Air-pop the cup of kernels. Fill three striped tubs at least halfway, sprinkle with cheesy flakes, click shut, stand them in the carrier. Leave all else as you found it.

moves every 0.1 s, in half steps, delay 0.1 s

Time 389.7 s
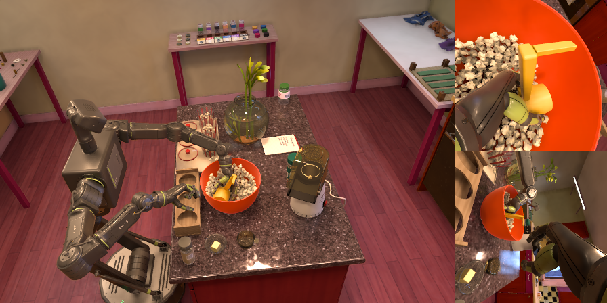C542 R449774485571570495532475591042t515519624i524575625m506576625r490540566l479539559e358756410 L473821533441559444421444524067t517494625i521412626m504411625r487410621l472415609e418779609

L493496551515522506500
L500492549514522505500
L506484541516520499500
L509480533521518490500
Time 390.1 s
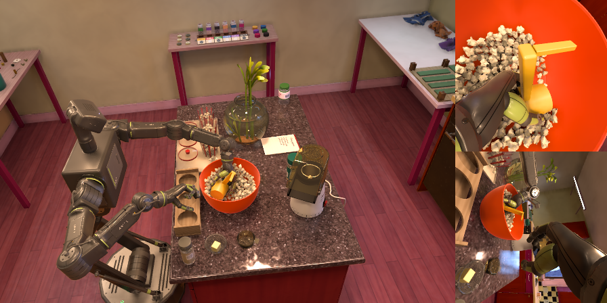C542 R449774485571570495532474591042t515519624i524575625m506576625r490540566l479539559e358756410 L472821544432562461427438528067t517494625i521412626m504411625r487410621l472415609e419775607

L510480521523514482500
L509480516524512476500
L506484512524510473500
L507484507522510472500
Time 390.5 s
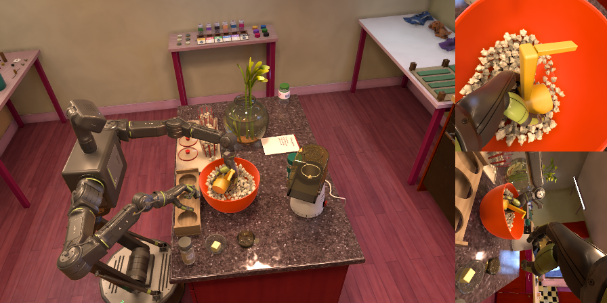C542 R449774485571570495532474591042t515519624i524575625m506576625r490540566l479539559e358756410 L474818550437575480423442526067t517494625i521412626m504411625r487410621l472415609e419769605

L508490506522508472500
L508492506524506473500
L507494507526506474500
L508494506527504475500e500470490
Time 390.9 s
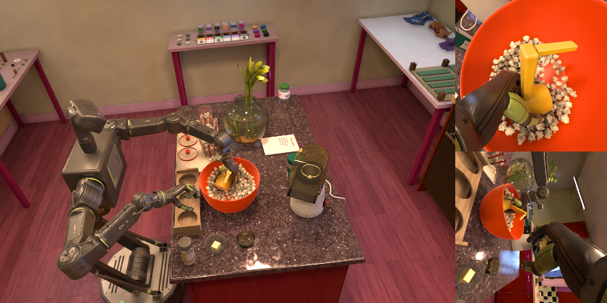C542 R449774485571570495532475591042t515519624i524575625m506576625r490540566l479539559e358756410 L477817552453588498414455522067t517494625i521412626m504411625r487410621l472415609e419764608

L508494506529500479500e502470477
L508492506531498483500
L513486506532496486500
L516482509532494486500
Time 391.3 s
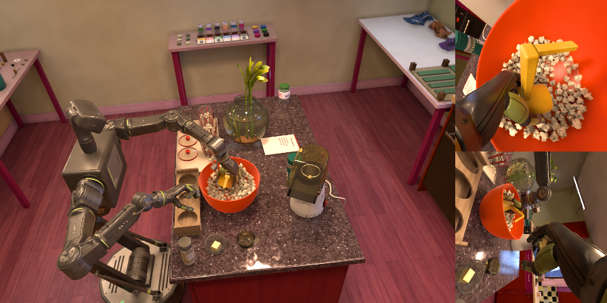C542 R449774485571570495532474591042t515519624i524575625m506576625r490540566l479539559e358756410 L480816553468593519407465514067t517494625i521412626m504411625r487410621l472415609e419758604

L517466507529494483500
L517454507528496481500
L510448502528500481500
L502446497530504482500
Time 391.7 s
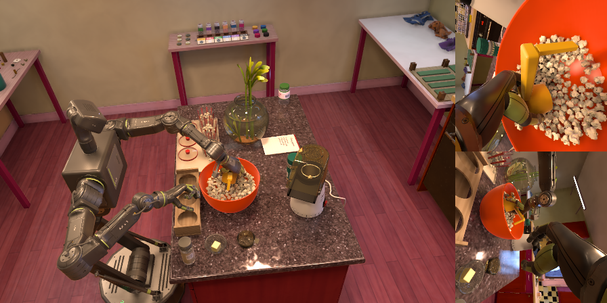C542 R449774485571570495532474591042t515519624i524575625m506576625r490540566l479539559e358756410 L485810555478590538403475503067t517494625i521412626m504411625r487410621l472415609e419754595

L497448493533506481500e495490465
L497450493531506480500e499504470
L499460494525506486500e497508476
L497470498519504491500e498506479
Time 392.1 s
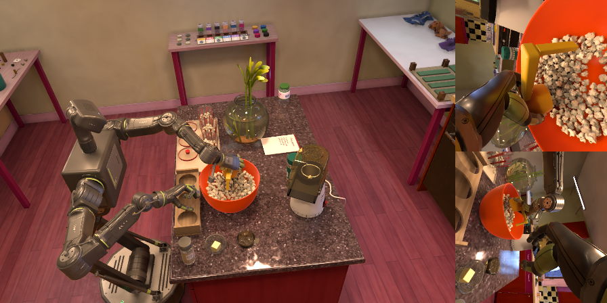C542 R449774485571570495532474591042t515519624i524575625m506576625r490540566l479539559e358755410 L486798555493581559401489503067t517494625i521412626m504411625r487410621l472415609e418751588

L497482500509502494500e500502486
L497492500502500497500e499504494
hold
L498498503500500500500
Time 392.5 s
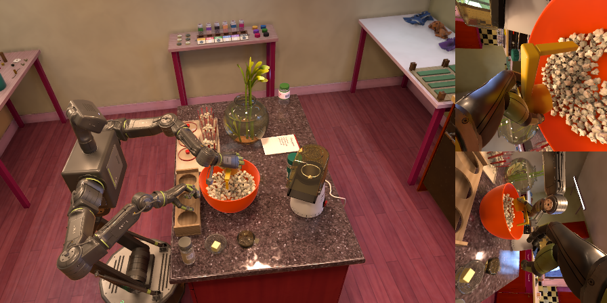C542 R449774485571570495532474591042t515519624i524575625m506576625r490540566l479539559e358755411 L487794554498576566400494504067t517494625i521412626m504411625r487410621l472415609e418751586

hold
hold
L496498502
hold
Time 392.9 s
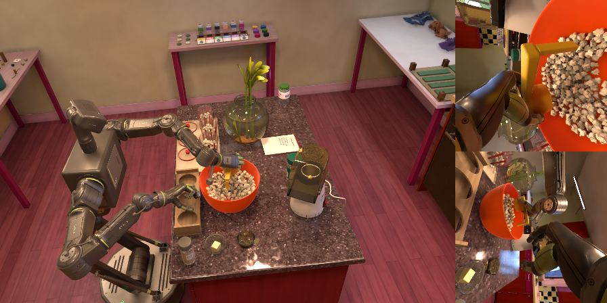C542 R449774485571570495532474591042t515519624i524575625m506576625r490540566l479539559e358756410 L487794554498575566400494504067t517494625i521412626m504411625r487410621l472415609e418752586

hold
hold
hold
hold
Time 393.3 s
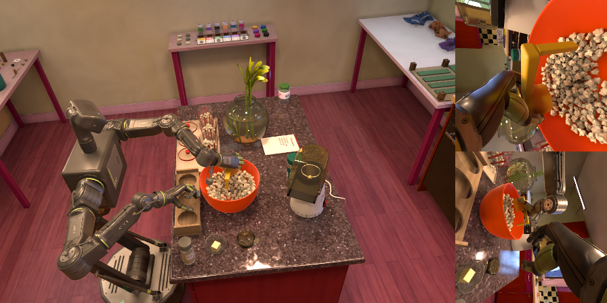C542 R449774485571570495532474591042t515519624i524575625m506576625r490540566l479539559e358756410 L486794554498575566400494504067t517494625i521412626m504411625r487410621l472415609e418752586

hold
hold
hold
hold
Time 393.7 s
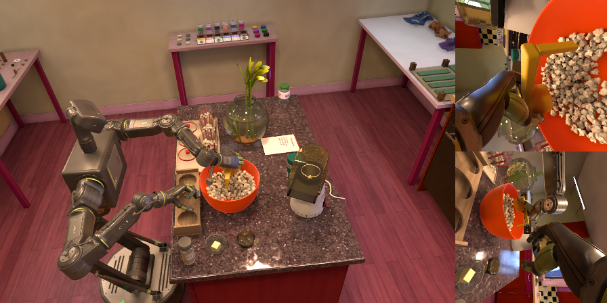C542 R449774485571570495532474591042t515519624i524575625m506576625r490540566l479539559e358756410 L486794554498575566400494504067t517494625i521412626m504411625r487410621l472415609e418752586

hold
hold
hold
hold
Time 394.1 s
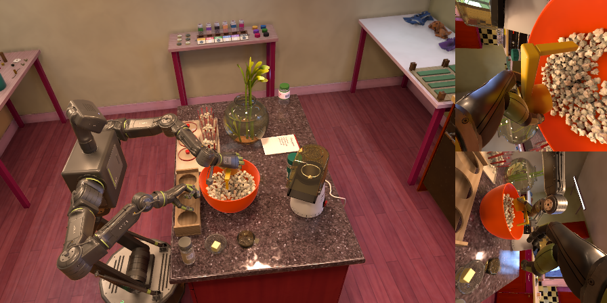C542 R449774485571570495532474591042t515519624i524575625m506576625r490540566l479539559e358756410 L486794554498575566400494504067t517494625i521412626m504411625r487410621l472415609e418752586

hold
hold
hold
hold
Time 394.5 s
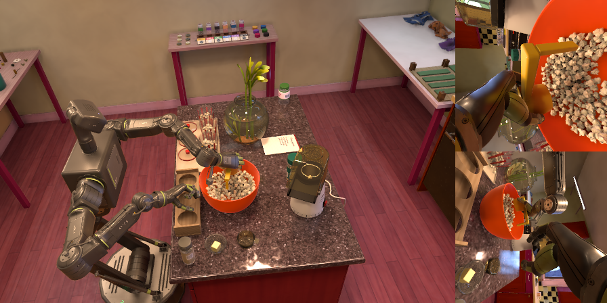C542 R449774485571570495532474591042t515519624i524575625m506576625r490540566l479539559e358756410 L486794554498575566400494504067t517494625i521412626m504411625r487410621l472415609e418752586

hold
hold
hold
hold
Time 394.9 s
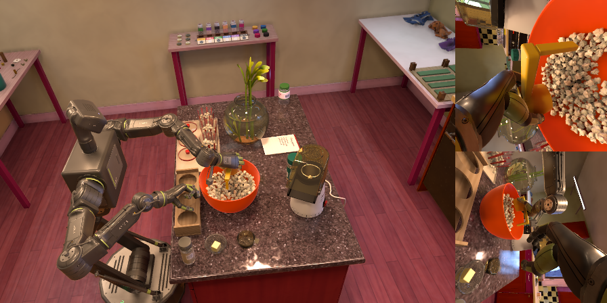C542 R449774485571570495532474591042t515519624i524575625m506576625r490540566l479539559e358756410 L486794554498575566400494504067t517494625i521412626m504411625r487410621l472415609e418752586

hold
hold
hold
hold
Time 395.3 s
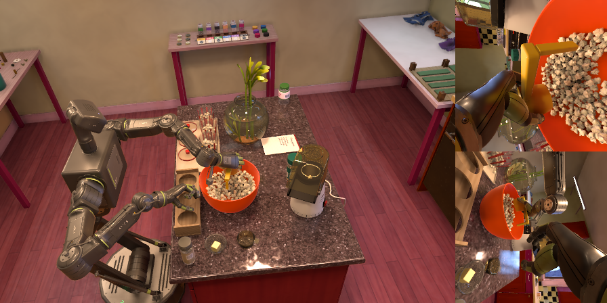C542 R449774485571570495532474591042t515519624i524575625m506576625r490540566l479539559e358756410 L486794554498575566400494504067t517494625i521412626m504411625r487410621l472415609e418752586

hold
hold
hold
hold
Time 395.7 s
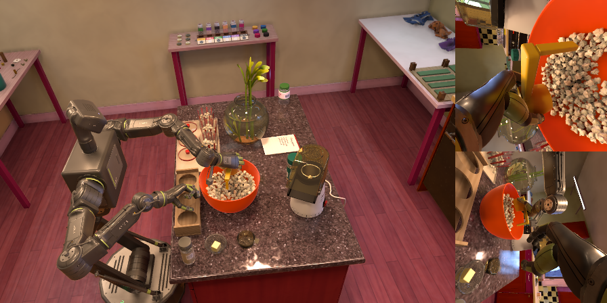C542 R449774485571570495532474591042t515519624i524575625m506576625r490540566l479539559e358756410 L486794554498575566400494504067t517494625i521412626m504411625r487410621l472415609e418752586

hold
hold
hold
hold
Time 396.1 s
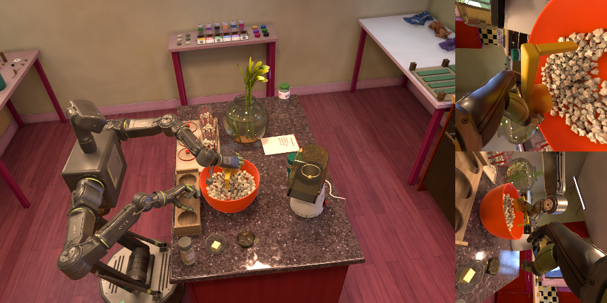C542 R449774485571570495532474591042t515519624i524575625m506576625r490540566l479539559e358756410 L486794554498575566400494504067t517494625i521412626m504411625r487410621l472415609e418752586

hold
hold
hold
hold
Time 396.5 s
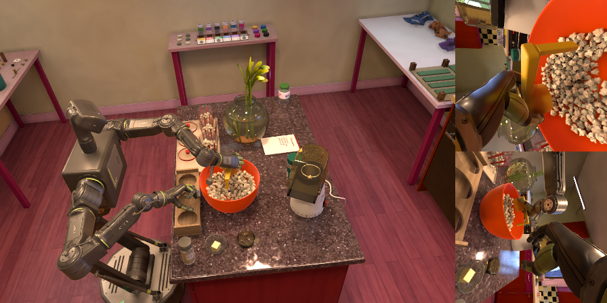C542 R449774485571570495532474591042t515519624i524575625m506576625r490540566l479539559e358756410 L486794554498575566400494504067t517494625i521412626m504411625r487410621l472415609e418752586

hold
L497484505497504500500
L498470510492508501500
L493454524484510501500
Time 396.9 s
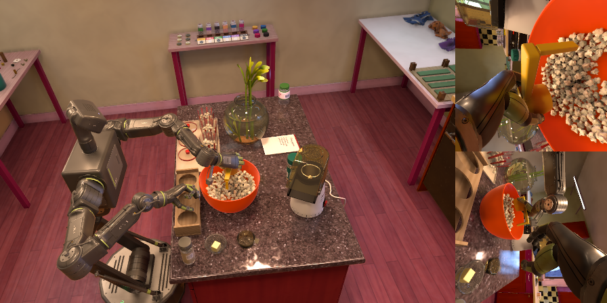C542 R449774485571570495532474591042t515519624i524575625m506576625r490540566l479539559e358756410 L486793554498576565400493505067t517494625i521412626m504411625r487410621l472415609e418751587

L485448539481510503500
L471458558485508504500
L459476576492502501500
L451490590494498501500
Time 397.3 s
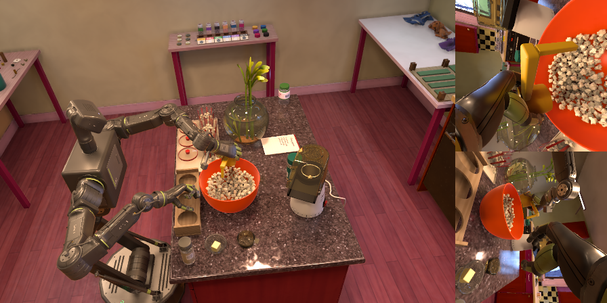C542 R449774485571570495532474591042t515519624i524575625m506576625r490540566l479539559e358756411 L484784562501583556401492513067t517494625i521412626m504411625r487410621l472415609e417746603

L448496595496496499500
L444500597497494500500
L445500596499494502500
L446500599499494502500
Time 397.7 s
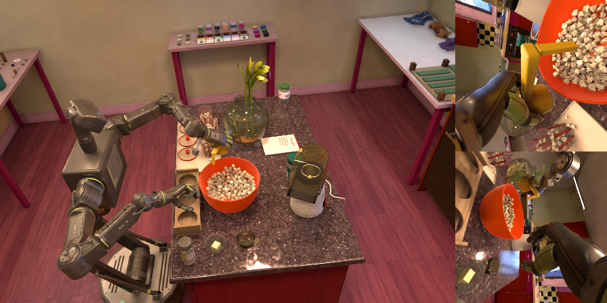C542 R449774485571570495532474591042t515519624i524575625m506576625r490540566l479539559e358756410 L473784581500584554401493511067t517494625i521412626m504411625r487410621l472415609e412746626

L446502599496494502500e449504587
L445502596496494502500
L445500596
L446498599499496502500
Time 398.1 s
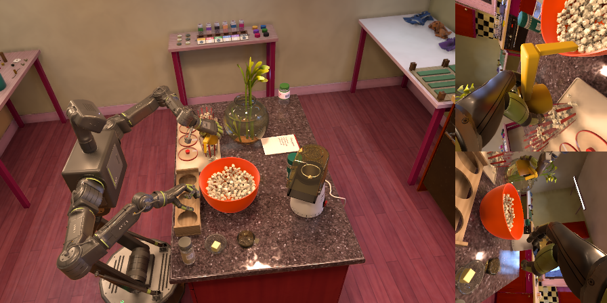C542 R449774485571570495532474591042t515519624i524575625m506576625r490540566l479539559e358756410 L461784602497586552401493507067t517494625i521412626m504411625r487410621l472415609e401748646

L447498597497494500500
L454500597497494500500
L462502600494494501500
L478506604492494501500
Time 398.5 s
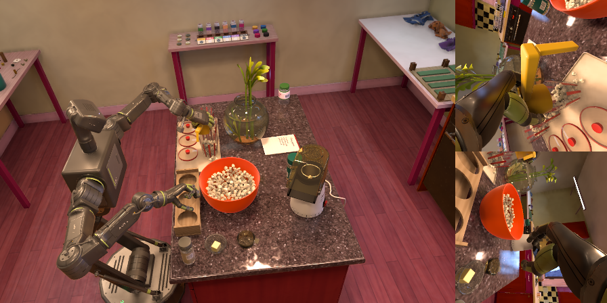C542 R449774485571570495532474591042t515519624i524575625m506576625r490540566l479539559e358756410 L450785623496587550400493504067t517494625i521412626m504411625r487410621l472415609e384752662

L491508606489494502500
L502510609489492502500
L505508611488492499500
L505508608487494501500
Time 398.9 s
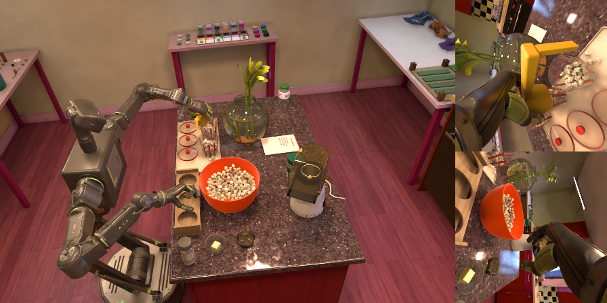C542 R449774486571570495532475591042t515519624i524575625m506576625r490540566l479539559e358756410 L448787646492590543400491500067t517494625i521412626m504411625r487410621l472415609e369758671

L503508600486494500500
L504504581481494499500
L504502557477494498500
L505500531471494499500
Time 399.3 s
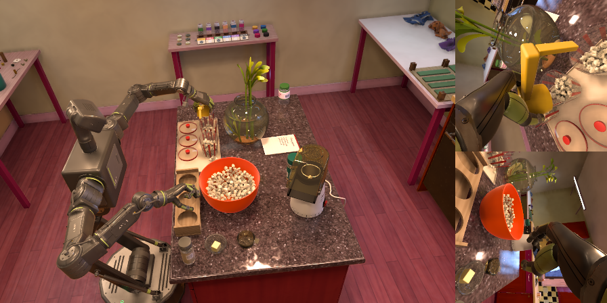C542 R449774486571570495532475591042t515519624i524575625m506576625r490540566l479539559e358756411 L449789667490595531400491496067t517494625i521412626m504411625r487410621l472415609e360761674

L502498514468494500500
L500496503480496498500
hold
hold
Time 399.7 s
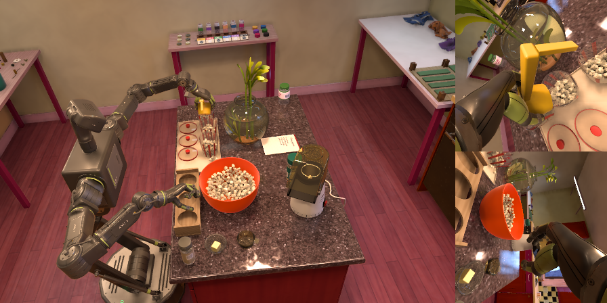C542 R449774486571570495532475591042t515519624i524575625m506576625r490540566l479539559e358756411 L451790671490599511401490495067t517494625i521412626m504411625r487410621l472415609e359761674

hold
hold
L498496496
L497496493
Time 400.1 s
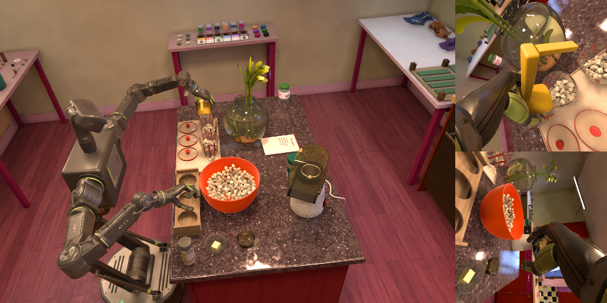C542 R449774486571570495532475591042t515519624i524575625m506576625r490540566l479539559e358756411 L451790671490599511401491494067t517494625i521412626m504411625r487410621l472415609e359761674

L497496493
L498496496
hold
hold
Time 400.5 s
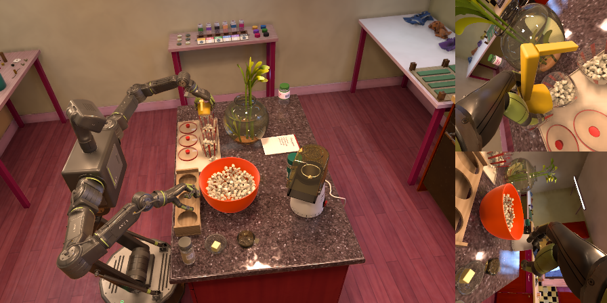C542 R449774486571570495532475591042t515519624i524575625m506576625r490540566l479539559e358756411 L451790670490599511401491494067t517494625i521412626m504411625r487410621l472415609e359761674

L500498503484496499500
L503500507470494498500
L502500511462494498500
L500500510462494498500
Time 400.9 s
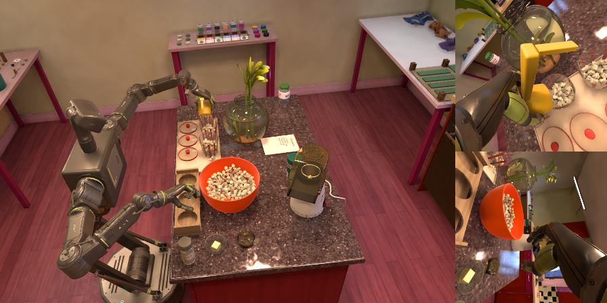C542 R449774486571570495532475591042t515519624i524575625m506576625r490540566l479539559e358756411 L451790671490600500401490493067t517494625i521412626m504411625r487410621l472415609e359761674

L499502512463492496500
L500502514465492495500e496496499
L500502514465494495500e497498500
L500500514465494495500
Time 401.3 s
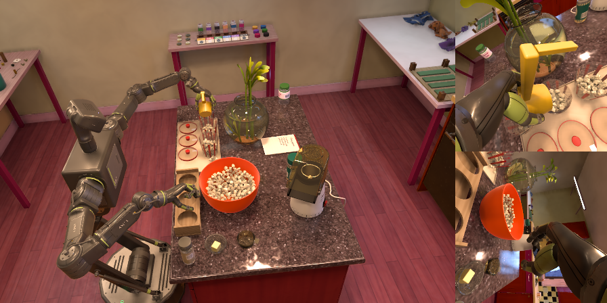C542 R449774486571570495532475591042t515519624i524575625m506576625r490540566l479539559e358756410 L452791672493596472401490491067t517494625i521412626m504411625r487410621l472415609e359762675

L500502514463494496500
L500500514465494495500
L497502515465494495500
L496500517463492494500
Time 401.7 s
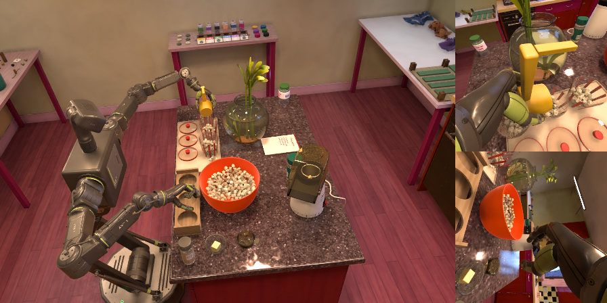C542 R449774486571570495532475591042t515519624i524575625m506576625r490540566l479539559e358756411 L453791675498585447401490489067t517494625i521412626m504411625r487410621l472415609e360763674

L496500517464492492500
L496500517466492493500
L496498517466494493500
L496496517465494490500
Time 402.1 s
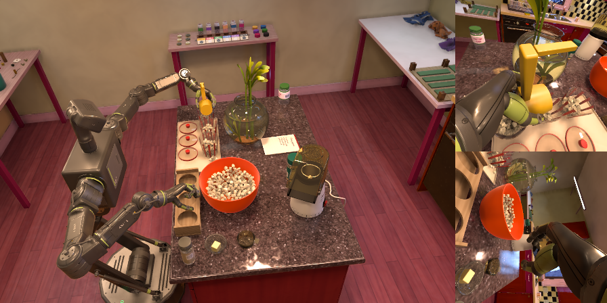C542 R449774486571570495532475591042t515519624i524575625m506576625r490540566l479539559e358756411 L452791678505567426401492486067t517494625i521412626m504411625r487410621l472415609e361765674

L496498517465494490500
L494496515464494492500
L495496514464494492500
L494494515465492490500e521532490
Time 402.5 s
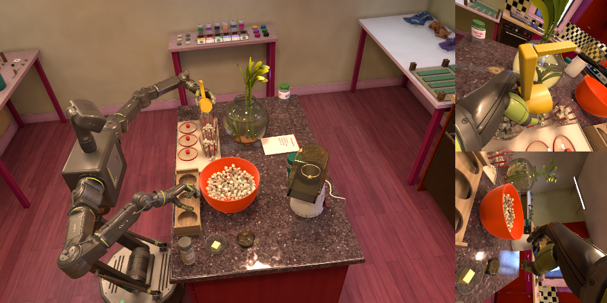C542 R449774486571570495532475591042t515519624i524575625m506576625r490540566l479539559e358756411 L452790682512544411402494483067t517494625i521412626m504411625r487410621l472415609e365769673

L492492514464492489500e524538490
L492492514464494489500e525534481
L494490513466494489500e528528485
L493490510471494489500e524522490
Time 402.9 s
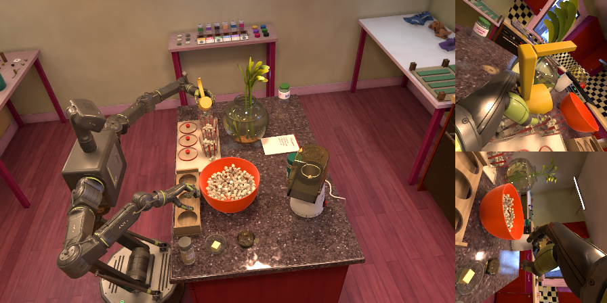C542 R449774486571570495532475591042t515519624i524575625m506576625r490540566l479539559e358756410 L452788686520517404402497479067t517494625i521412626m504411625r487410621l472415609e370776670

L493488507477496491500
L493492503483498496500
L497494500
L497496498498500499500
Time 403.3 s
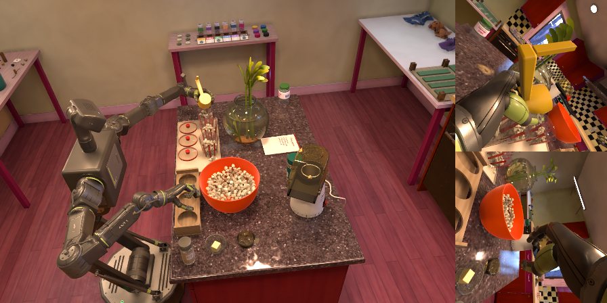C542 R449774486571570494532475591042t515519624i524575625m506576625r490540566l479539559e358756410 L451786688524498403403498476067t517494625i521412626m504411625r487410621l472415609e374779668

L498496496
hold
hold
hold
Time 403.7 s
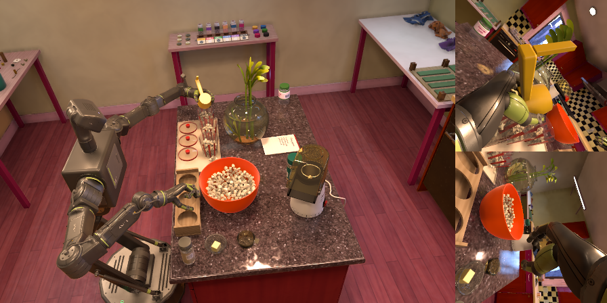C542 R449774486571570495532475591042t515519624i524575625m506576625r490540566l479539559e358756410 L451786688524497403403499476067t517494625i521412626m504411625r487410621l472415609e375780667

hold
hold
L497492493509502501500
L498488489518504505500
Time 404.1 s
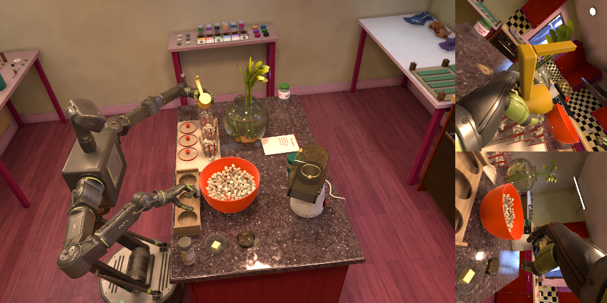C542 R449774486571570494532475591042t515519624i524575625m506576625r490540566l479539559e358756410 L451786688524497403403499476067t517494625i521412626m504411625r487410621l472415609e375780667

L497486483527506507500e479492512
L498484482533508509500e484490509
L498484482536510511500
L498484479536510511500
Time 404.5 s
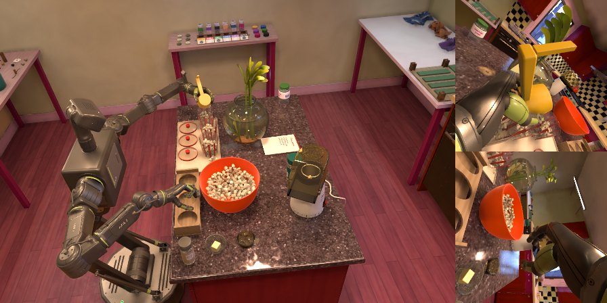C542 R449774486571570495532475591042t515519624i524575625m506576625r490540566l479539559e358755410 L451785685519516403402498480067t517494625i521412626m504411625r487410621l472415609e370777670

L498480479536508508500
L498484479536508508500
L499484477536510508500
L499484470536510508500
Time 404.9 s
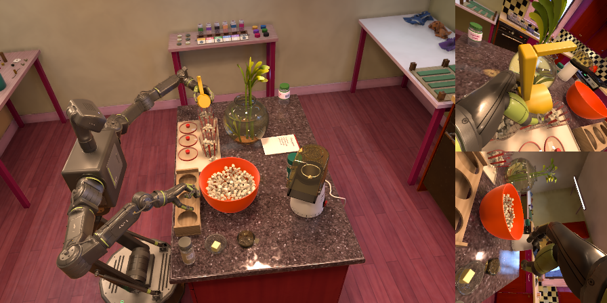C542 R449774486571570494532475591042t515519624i524575625m506576625r490540566l479539559e358755410 L451783681510543410401495486067t517494625i521412626m504411625r487410621l472415609e367773672

L500484444533510506500
L500486417529512503500
L497488396528514502500
L499486387526514501500
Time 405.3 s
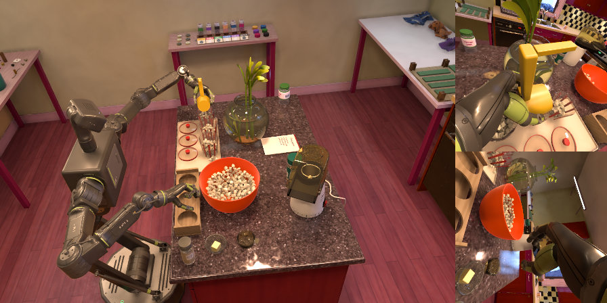C542 R449774486571570494532475591042t515519624i524575625m506576625r490540566l479539559e358755410 L451782671501564423400493493067t517494625i521412626m504411625r487410621l472415609e361770674

L499488382526514501500
L501490384526514501500
L501490384526514501500
L501488384524514500500e536498491
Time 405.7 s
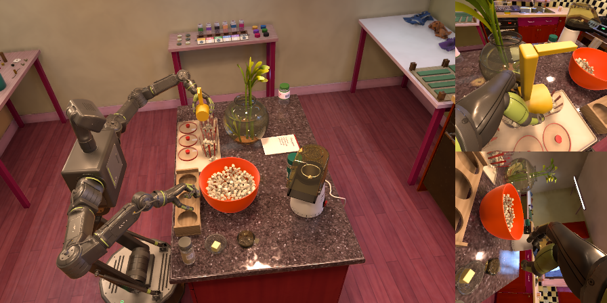C542 R449774486571570494532475591042t515519624i524575625m506576625r490540566l479539559e358755411 L450781647493578438400492502067t517494625i521412626m504411625r487410621l472415609e359769674

L501488384524514500500e546496486
L503490385522512500500
L512494389512508501500
L524498392503504502500
